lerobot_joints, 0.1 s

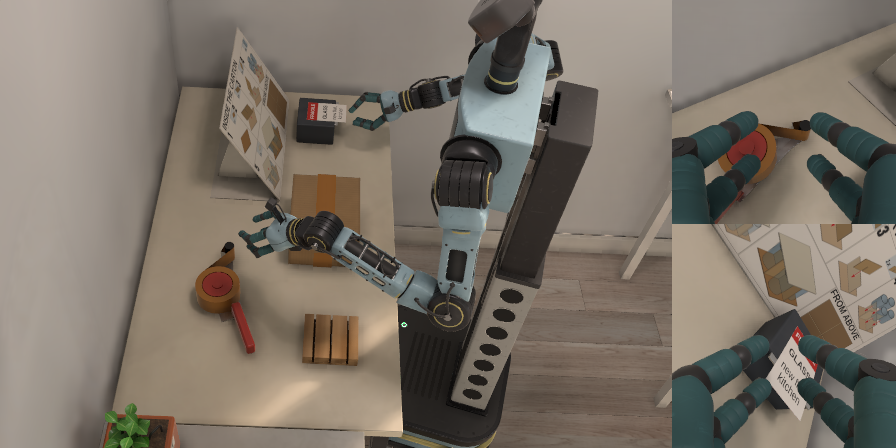R joints -44 44 4 111 -15 1 83, 408 -337 131, 88 21 -43, 48 -41 78, 20, tips 19 -18 131, 19 18 131, -19 18 131, -19 -18 131. L joints -15 17 2 125 25 -55 82, 501 237 230, 79 -21 -57, -26 -97 0, 36, tips 18 26 131, 19 -26 131, -19 -26 131, -19 26 131. Torso joints 812. Base. Camera 79 1282 1609, 14 -63 -77, -96 -28 6
{"right_j1.pos": -43.9, "right_j2.pos": 43.5, "right_j3.pos": 3.5, "right_j4.pos": 110.7, "right_j5.pos": -15.4, "right_j6.pos": 0.8, "right_j7.pos": 82.6, "right_grip.pos": 18, "right_thumb_x.pos": 18.7, "right_thumb_y.pos": -18.1, "right_thumb_z.pos": 131.1, "right_index_x.pos": 18.6, "right_index_y.pos": 18.1, "right_index_z.pos": 131.2, "right_middle_x.pos": -18.6, "right_middle_y.pos": 18.4, "right_middle_z.pos": 131.3, "right_ring_x.pos": -18.6, "right_ring_y.pos": -18.0, "right_ring_z.pos": 131.2, "left_j1.pos": -14.6, "left_j2.pos": 17.4, "left_j3.pos": 2.3, "left_j4.pos": 125.0, "left_j5.pos": 25.0, "left_j6.pos": -54.9, "left_j7.pos": 82.2, "left_grip.pos": 32, "left_thumb_x.pos": 18.3, "left_thumb_y.pos": 26.0, "left_thumb_z.pos": 130.6, "left_index_x.pos": 18.6, "left_index_y.pos": -26.2, "left_index_z.pos": 131.0, "left_middle_x.pos": -18.6, "left_middle_y.pos": -26.2, "left_middle_z.pos": 130.6, "left_ring_x.pos": -18.6, "left_ring_y.pos": 26.3, "left_ring_z.pos": 131.3, "t1.pos": 812.3, "forward.pos": 0.0, "left.pos": 0.0, "turn_left.pos": 0.0}

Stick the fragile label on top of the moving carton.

{"right_j1.pos": -41.4, "right_j2.pos": 36.5, "right_j3.pos": 8.3, "right_j4.pos": 99.9, "right_j5.pos": -24.8, "right_j6.pos": 14.9, "right_j7.pos": 70.0, "right_grip.pos": 18, "right_thumb_x.pos": 18.7, "right_thumb_y.pos": -18.2, "right_thumb_z.pos": 130.4, "right_index_x.pos": 18.6, "right_index_y.pos": 18.5, "right_index_z.pos": 131.6, "right_middle_x.pos": -18.6, "right_middle_y.pos": 18.3, "right_middle_z.pos": 131.3, "right_ring_x.pos": -18.6, "right_ring_y.pos": -17.7, "right_ring_z.pos": 131.4, "left_j1.pos": -14.5, "left_j2.pos": 17.4, "left_j3.pos": 2.3, "left_j4.pos": 124.9, "left_j5.pos": 25.0, "left_j6.pos": -54.9, "left_j7.pos": 82.2, "left_grip.pos": 32, "left_thumb_x.pos": 18.3, "left_thumb_y.pos": 25.7, "left_thumb_z.pos": 130.6, "left_index_x.pos": 18.6, "left_index_y.pos": -25.9, "left_index_z.pos": 130.9, "left_middle_x.pos": -18.6, "left_middle_y.pos": -26.2, "left_middle_z.pos": 130.5, "left_ring_x.pos": -18.6, "left_ring_y.pos": 26.2, "left_ring_z.pos": 131.4, "t1.pos": 812.3, "forward.pos": 0.0, "left.pos": -0.1, "turn_left.pos": 0.0}
